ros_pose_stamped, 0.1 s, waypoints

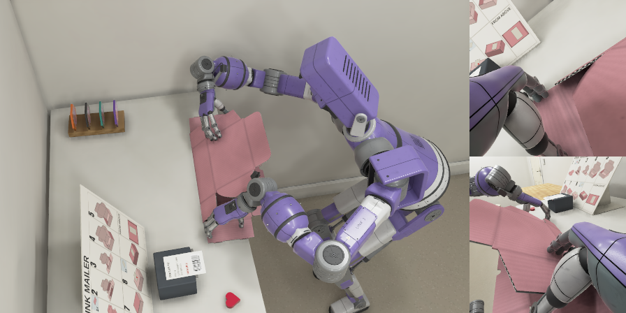R 466 -280 86, -46 51 -73, 65 75 12, 96, tips 15 -12 123, 21 100 125, 4 108 125, -13 107 122. L 561 80 16, 2 0 -100, -99 11 -2, 86, tips 14 4 124, 21 -97 125, 5 -98 125, -12 -98 122. Base. Camera 824 1065 1559, -18 -62 -76, -96 27 1
right_pose: {position: {x: 0.4655, y: -0.2797, z: 0.0856}, orientation: {x: -0.303, y: -0.880, z: -0.178, w: 0.320}}
right_gripper: {position: 0.0960}
right_thumb: {thumb_x: 0.0150, thumb_y: -0.0124, thumb_z: 0.1230}
right_index: {index_x: 0.0212, index_y: 0.1003, index_z: 0.1253}
right_middle: {middle_x: 0.0040, middle_y: 0.1076, middle_z: 0.1249}
right_ring: {ring_x: -0.0125, ring_y: 0.1069, ring_z: 0.1216}
left_pose: {position: {x: 0.5608, y: 0.0795, z: 0.0163}, orientation: {x: -0.669, y: 0.743, z: -0.006, w: 0.005}}
left_gripper: {position: 0.0864}
left_thumb: {thumb_x: 0.0143, thumb_y: 0.0037, thumb_z: 0.1241}
left_index: {index_x: 0.0210, index_y: -0.0972, index_z: 0.1253}
left_middle: {middle_x: 0.0047, middle_y: -0.0981, middle_z: 0.1251}
left_ring: {ring_x: -0.0124, ring_y: -0.0983, ring_z: 0.1216}
base: {forward: 0.0000, left: 0.0000, turn_left: 0.000}

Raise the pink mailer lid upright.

right_pose: {position: {x: 0.4596, y: -0.2805, z: 0.0798}, orientation: {x: -0.301, y: -0.883, z: -0.169, w: 0.318}}
right_thumb: {thumb_x: 0.0149, thumb_y: -0.0119, thumb_z: 0.1231}
right_index: {index_x: 0.0216, index_y: 0.0988, index_z: 0.1257}
right_middle: {middle_x: 0.0039, middle_y: 0.1056, middle_z: 0.1256}
right_ring: {ring_x: -0.0126, ring_y: 0.1067, ring_z: 0.1216}
left_pose: {position: {x: 0.5603, y: 0.0799, z: 0.0053}, orientation: {x: -0.669, y: 0.743, z: -0.001, w: 0.000}}
left_gripper: {position: 0.0887}
left_thumb: {thumb_x: 0.0167, thumb_y: 0.0033, thumb_z: 0.1239}
left_index: {index_x: 0.0209, index_y: -0.0976, index_z: 0.1257}
left_middle: {middle_x: 0.0035, middle_y: -0.1047, middle_z: 0.1261}
left_ring: {ring_x: -0.0124, ring_y: -0.0982, ring_z: 0.1216}
base: {forward: 0.0002, left: 0.0005, turn_left: 0.000}
